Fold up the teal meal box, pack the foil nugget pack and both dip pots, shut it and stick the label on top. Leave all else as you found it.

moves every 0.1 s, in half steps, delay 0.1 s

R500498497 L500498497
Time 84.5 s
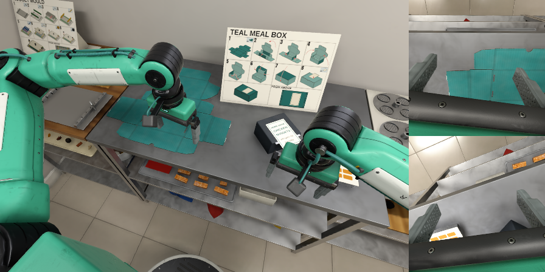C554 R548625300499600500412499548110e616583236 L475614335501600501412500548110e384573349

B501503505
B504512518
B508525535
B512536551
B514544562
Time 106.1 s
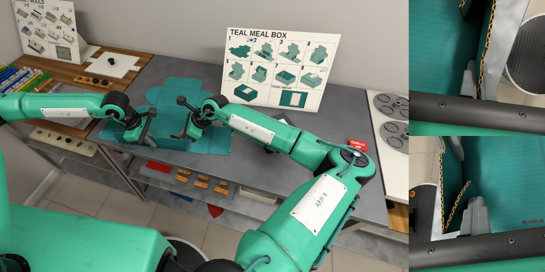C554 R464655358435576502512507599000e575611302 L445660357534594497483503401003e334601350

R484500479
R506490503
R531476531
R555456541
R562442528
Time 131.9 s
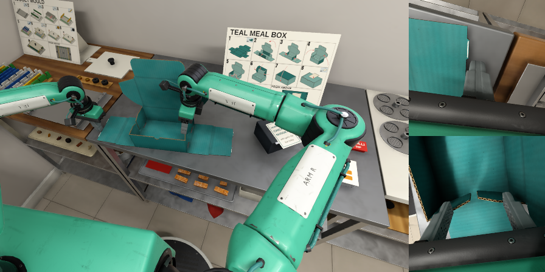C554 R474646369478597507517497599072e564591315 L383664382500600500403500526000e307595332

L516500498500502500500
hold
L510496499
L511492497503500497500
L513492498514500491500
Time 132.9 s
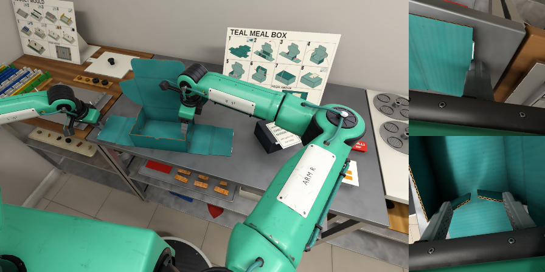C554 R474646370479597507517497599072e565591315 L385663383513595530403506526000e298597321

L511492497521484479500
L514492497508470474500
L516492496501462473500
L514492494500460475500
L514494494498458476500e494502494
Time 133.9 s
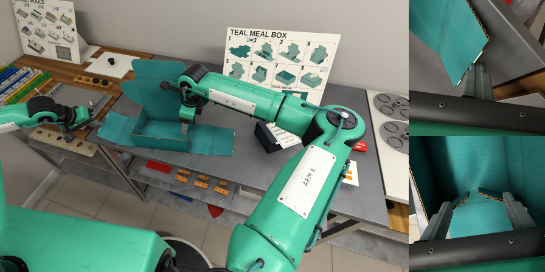C554 R475646369479597507517497599073e565592315 L388656382542583538413548491000e290598310

L551458494490544482500
L559472491497538492500
L542486494500524497500
L520494497
hold
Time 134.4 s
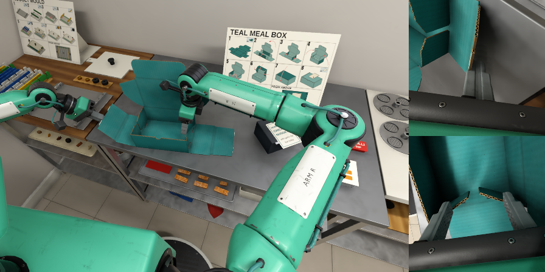C554 R474646369479597506517497599073e564592315 L398649380559579517419557513000e292598314

hold
L499516510500500500540
R501528496 L500528517500500500540
L524508515500498500540e514496523
R501528496 L555478504501498499540
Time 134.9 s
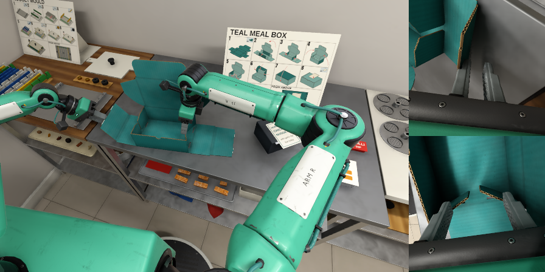C554 R474646369479598506517498598073e564591315 L399652382559579517419557513039e294598316

L572466498503496494527
L575472495503496489500
L572482495504496487500
L571492494503496489500
L562500494
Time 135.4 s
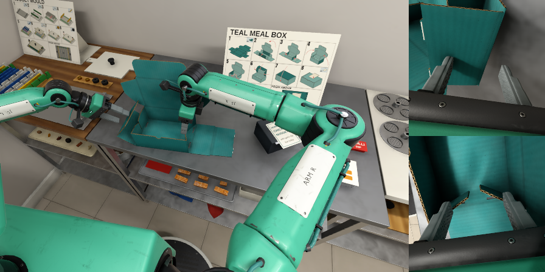C554 R474646369479597506517497598073e564591315 L417646381565573520424564512066e301599325

L555502495
L557500497504500507500
L558500495506498517500
L551504494510498532500e568474562
L538512495512498545500e583462567
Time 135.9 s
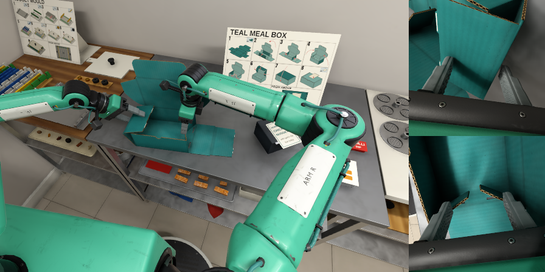C554 R474646369479597506517497598073e564591315 L430646380559577523419558513066e309599334

L523520497516498555500e590458566
L510532499519498561500e597464562
L500544500520498559500e594472553
L484538504520498548500
L473540504519498530500
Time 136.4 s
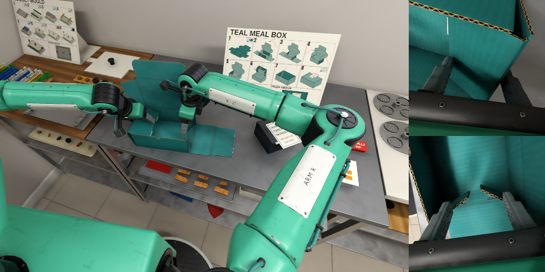C554 R474646369478597506517498599073e564592315 L433652380515591540402509517067e333588350

L469542503516498518500
L477530503
L490508501503500503500
L497500500
hold
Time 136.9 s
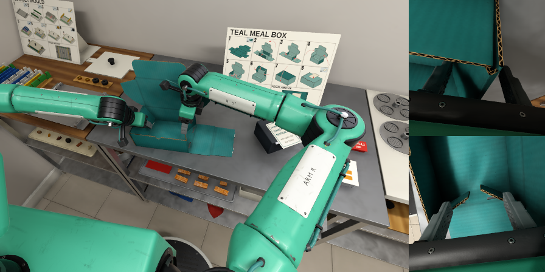C554 R474646369478597506517498599073e564592315 L429657381508588546401501516066e334590350

hold
hold
hold
L497502500
hold
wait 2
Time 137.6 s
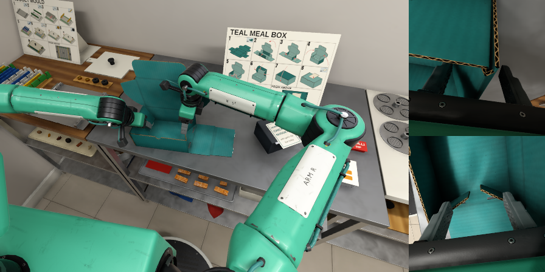C554 R474646369478597506517498599073e564592315 L428658381508588546401500516066e333590350

R503522497 L500500500500500500460
R501518496 L500500500500500500460
R501516496 L500500500500500500460
L500500500
L499504499
L499508499501500501463
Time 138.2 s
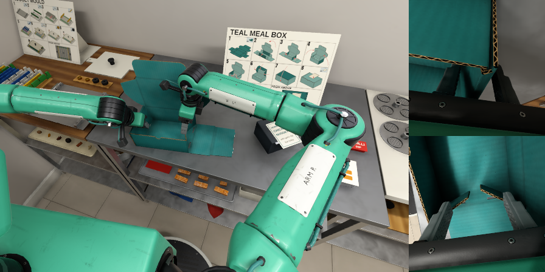C554 R475646369478597506517498599073e564591315 L428658381508588546401501516026e333590350

L499516499
L497526500
L497536500
L497538500
L497534500
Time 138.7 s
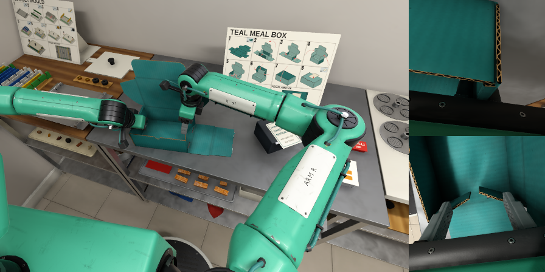C554 R475645369478597506517498599073e564591315 L429660380509588546402501517010e333591350

L496528501
L496520501
L496512501
hold
L497510503
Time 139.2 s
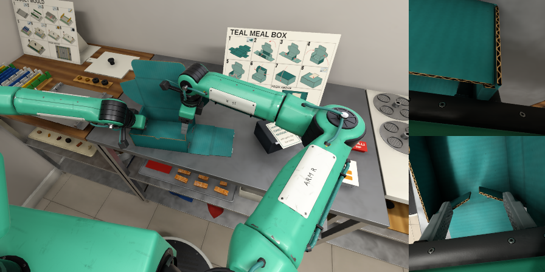C554 R475646369478597506517498599073e564591315 L429660380508589545401501517009e333591350

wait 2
R501488499499500499460 L497514503501498501500
R507464496500496497460 L497516503
R538466487508470494460
R573488477518442490461
R592506472521430487500
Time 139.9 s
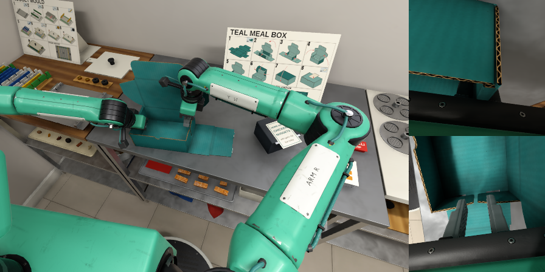C554 R480641367481598506502494600010e570589310 L428660380508589545401501517009e334591350

R589514472521428487500
R582518477515426487500
R578520478508424486500e541506450
R575524481501424484500e529502462
R571532483498424484500e522504472
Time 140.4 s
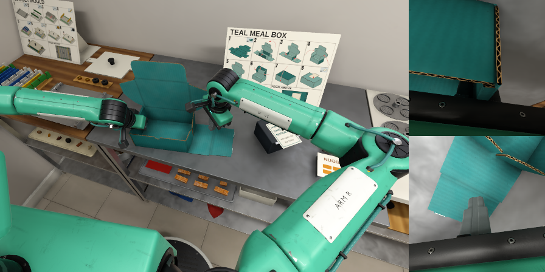C554 R500644362485598511445483582000e581591297 L429660380508589545401500517009e334591350

R569540484496424484500e517510477
R566542487494424483500e511508483
R559546488496424482500
R554550491496428484500
R530548496499454490500
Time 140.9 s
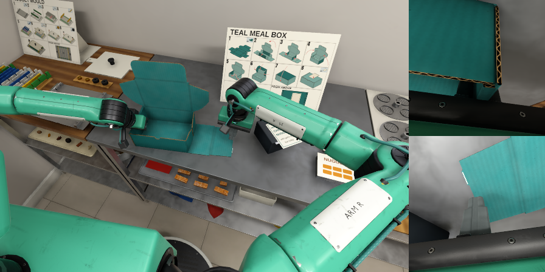C554 R518655358496600502404495527000e585593290 L429660380508589545401500517009e334591350

R506542497499482496500
R494534500
R496526501
hold
R499506499
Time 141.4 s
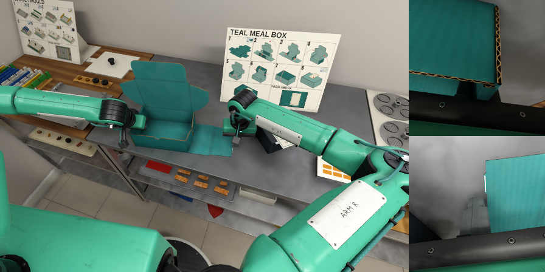C554 R522665357500600500400500507000e585596290 L429660380508589545401500517009e334591351

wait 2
R499504499
R497502500 L497518503
R489502500
R482502502
hold
R490500501
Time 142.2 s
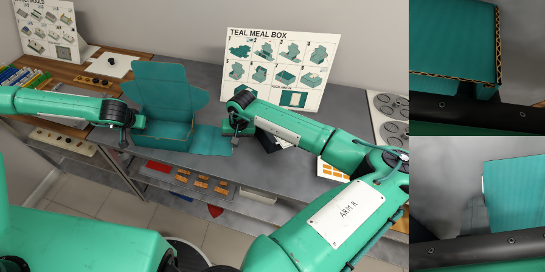C554 R521665357500600500400500507000e585597292 L429660380508589545401500517009e334591350

R492496500
R490494501504500501500
R492492503517500503500
R492492503531500505500
R490492501540502508500
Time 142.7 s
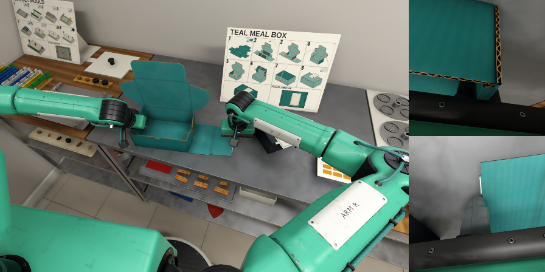C554 R520664358500599511400499508000e587597288 L428660380508589545401500517009e334591350

R490492501541502507500
R490492501541500507500
R490492501540502508500
R489490500530516513500
R486490500517532520500e507506482
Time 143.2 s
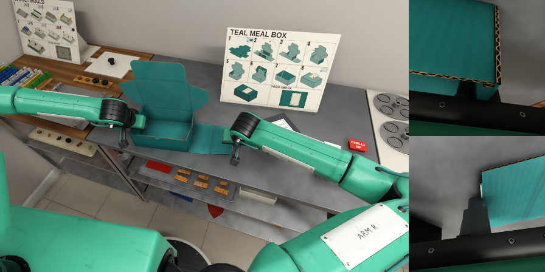C554 R520663358496591541401491510000e592599277 L428661380507589545401500517009e333591350

R486492500510540524500
R486492500509540525500
R486494500509540525500
R484492502506536528500
R482480502505510538500
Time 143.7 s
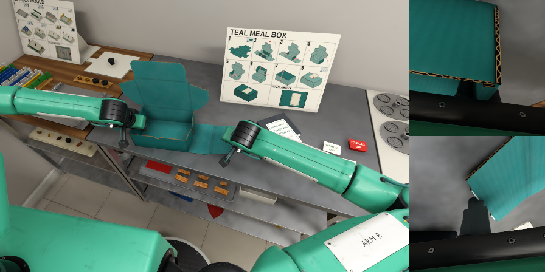C554 R519661358495586551416468544000e594602272 L428661380507589545401500517009e333591350

R476466502502480547500
R470456502497464545500
R463452506493458535500
R449458512495456523500
R442472513499460510500
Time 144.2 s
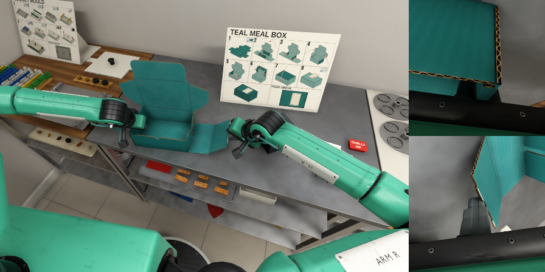C554 R512651359455580540421444523000e596600266 L428661380508589545401500517009e333591350

R456486507500476503500
hold
hold
hold
hold
R506516508500500500540
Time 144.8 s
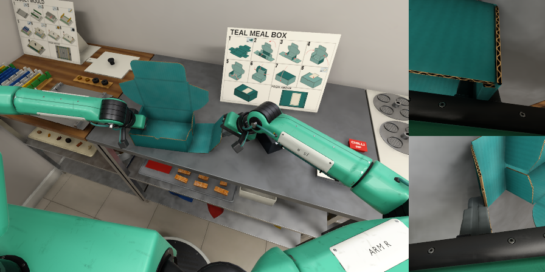C554 R507649360450579536419443515000e594600270 L428661380508589545401500517009e333591350

R510526515500500500540e497504509
R486506520501500501540e492500523
R452476523504502501540e486496540
R431466525506504506526e482494550
R427472523507504510500e479500550 L500518500
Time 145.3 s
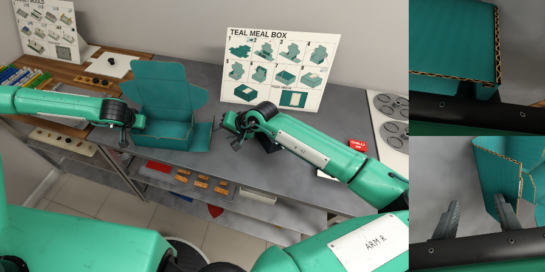C554 R503649364450578537420442514066e592600276 L428661381507589545401500516009e334591351

R429482520506504511500e479512544
R432488517506504508500e478510545
R439498516503502506500
R446502515501500501500
R448500516501502493500
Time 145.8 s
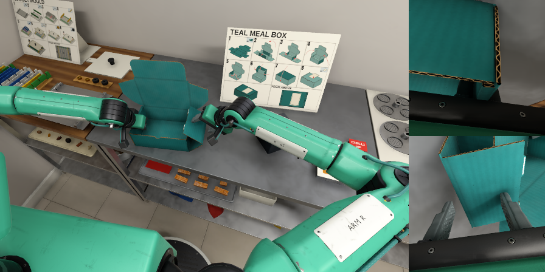C554 R487646368445573541425436514066e588601285 L428661381507589545401500516009e334592351

R445500513501502482500
R451502510498502467500
R462510507495504453500
R477520506495504442500
R492528503497504438500
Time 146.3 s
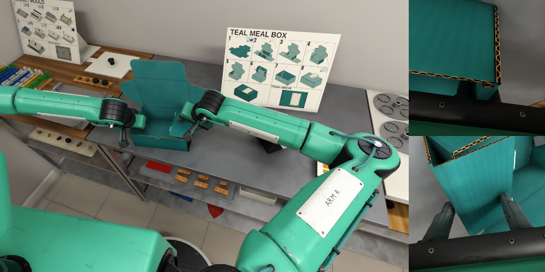C554 R474647371467585541411458516066e572595308 L428661381507589545401500516009e334591351

R506530500501504442500
R517532497504502450500e445472547
R527536496507502465500
R528534494510500479500
R520524494507500490500
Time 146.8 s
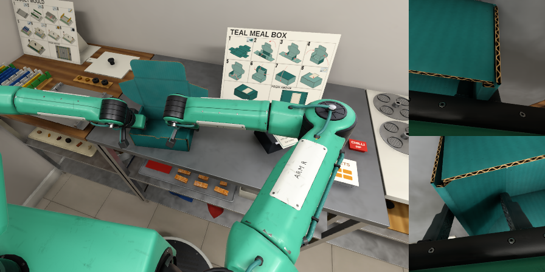C554 R477656371506589544402498518066e561590318 L428661381507589545401500516009e334591351

R508508497
hold
hold
R501500499500500500460 L500514500
R503500500500500500460 L500512500
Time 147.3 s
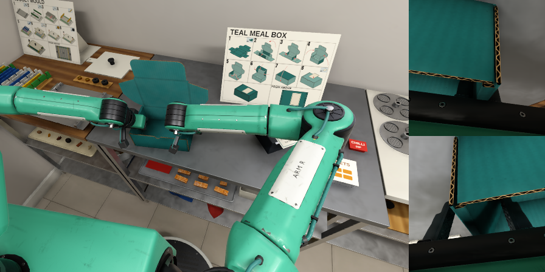C554 R479658371508588546402500518066e561591318 L428661381507589545401500516009e334591351

R504500499500500500460
R504500499500500500463 L500510500
R510504499500502497500
R508512500
R500522500
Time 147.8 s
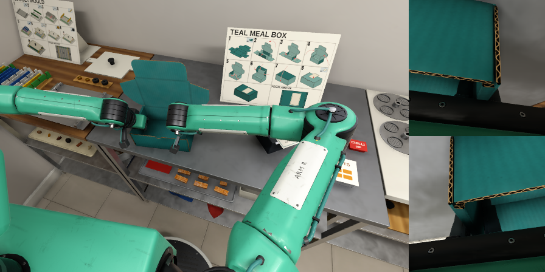C554 R479658371507588547402498517009e562591317 L429661380507589545401500516009e334591351

R500534500
R501540499499502499497
R501540499499502499497
hold
hold
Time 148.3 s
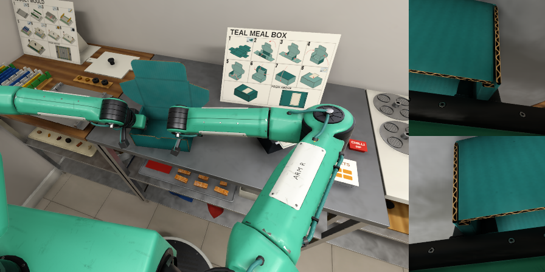C554 R479661371507589546401499517010e561593317 L429661380508589545401500516009e334591351

R501518501501502499497
R501510501
hold
hold
R499500499500500500500 L499500499500500500500
hold
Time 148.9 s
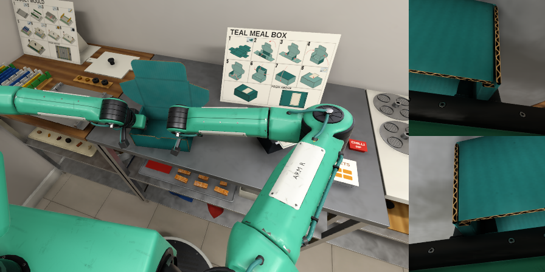C554 R479661370507589545401500516009e562593317 L429661380508589545401500516009e334591351

hold
hold
R500498497500500500500 L500498497500500500500
hold
hold
hold
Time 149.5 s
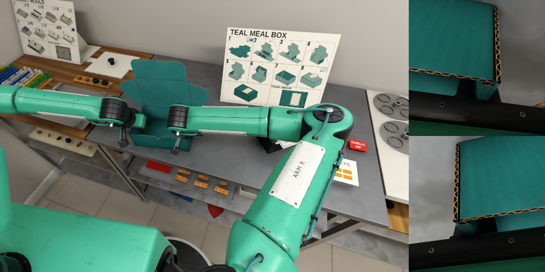C554 R479661370506589545401499516009e562592317 L428661381508590544401501516009e334591350

R500498497501500499540 L500498497500500500525
R500498497500500500540
R499498499500500500540
R500500500500500500540
R501500499501500499540
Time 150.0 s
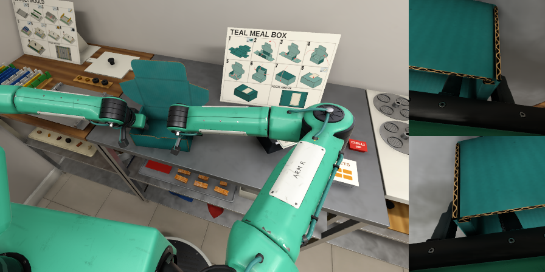C554 R479661370507589545401499516062e562592317 L428660380508590544401501516034e334591350

R501500499500500500536
R500500497
hold
hold
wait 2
R494480486504504499500 L497478483506500500500
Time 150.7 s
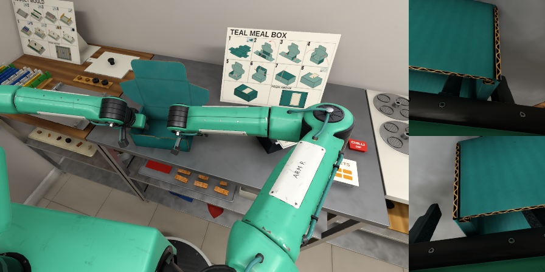C554 R479661370507589544401499516108e562592317 L428660380508590544401501516034e334591350

R483450466 L494446460
R478420451504502499500 L490416445
R487406448 L487400445
R510410459496512501500 L488402463493486496500
R535418473489528506500 L491408486479464487500
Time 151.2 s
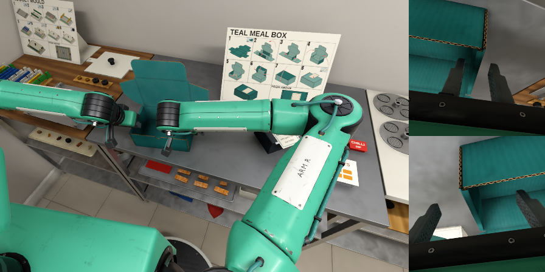C554 R477642360509589545402500520108e562583316 L426640369508589545401502513034e330581348

R566436487482542507500 L490418504467446482500
R592456492477550509500 L483422514463438480500
R605474491480552509500 L473428519463436478500e482480485
R610488482489550506500 L465432524463436478500
R610494477496548501500e556500435 L455436534463436478500
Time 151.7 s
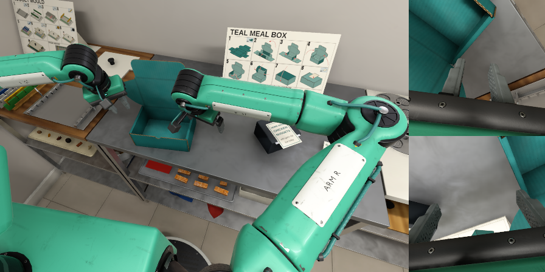C554 R500632357518595525419499559108e574579304 L420621373509598518411516458034e325575344

R609496472500544500500e555502430 L449442543463438478500
R606498472500542500500e549504430 L442450553464438476500
R606500470499542499500 L437456561464438479500
R607500468499542499500 L451470550473454485500
R606498467500542497500 L478486523489478492500
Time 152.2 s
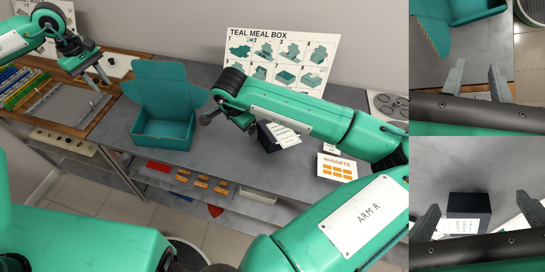C554 R528632350526595516448500585108e588581284 L406608387525597495448509415034e317577339

R607498465501542499500
R606498464500540500500 L501498496
R604498465500540500500
R604498465499542499500e522506432
R604500465499542499500
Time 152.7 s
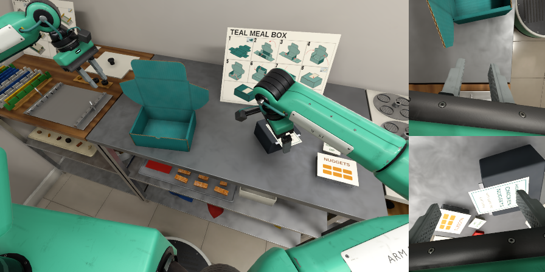C554 R556632342530595505483500599108e596584264 L406608387526597495451509414034e316577339

R603500467499542499500
R604508468501542499500
R600520470501540499500
R597530470499540499500
R593536471499538499500
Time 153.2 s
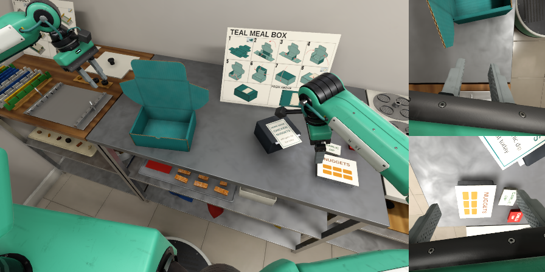C554 R583636334529595494520500598108e599588250 L406608387526597496451509414034e316577339

R569530478501528499500
R531514488501512499500
hold
R496496499
hold
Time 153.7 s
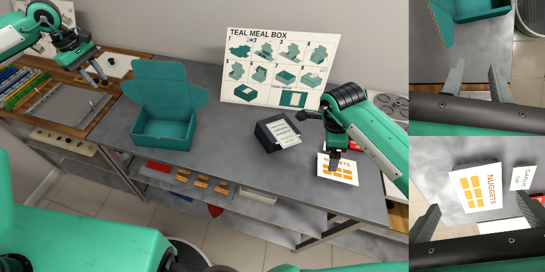C554 R592640331529595490532500595108e599589246 L406608387526597496451509414034e316577339

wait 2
R499496499
L497496497
hold
R497496497
hold
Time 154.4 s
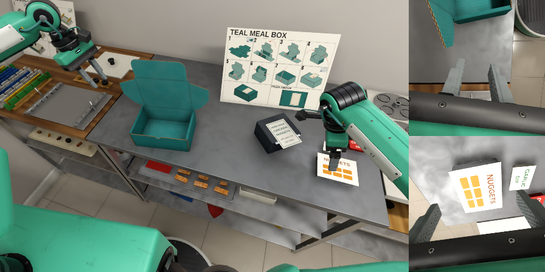C554 R592640331529595490532500595108e599589246 L406608387526597496450509414034e316577339

R501502496
R513522493
R524540490
R530548490
R532552487
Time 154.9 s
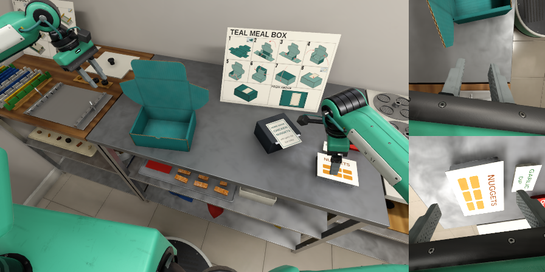C554 R596647330529595490532500595108e600591244 L406608387526597496451509414034e316577339

R534564486e499506490
R534574486e500506494
R523562489e501506499
R513540493e501506504
R506516497e500502506
